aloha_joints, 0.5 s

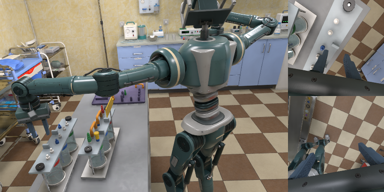R joints 31 106 -7 125 -64 101 -148, 281 -386 340, 0 0 -100, 0 -100 0, 110. L joints 63 108 -71 58 -78 88 -66, 166 766 225, 1 -1 -100, 30 96 -1, 40. Torso joints 482. Base. Camera -660 777 731, 75 -47 -46, -55 -83 -5
[1.094, 1.890, -1.247, 1.013, -1.363, 1.540, -1.156, 0.36, 0.533, 1.854, -0.117, 2.182, -1.114, 1.768, -2.577, 1.00, 0.482, 0.000, 0.000, 0.000]

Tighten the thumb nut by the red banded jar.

[1.129, 1.937, -1.369, 0.836, -1.305, 1.520, -1.034, 0.36, 0.530, 1.855, -0.110, 2.181, -1.112, 1.771, -2.577, 1.00, 0.481, 0.000, 0.000, 0.000]
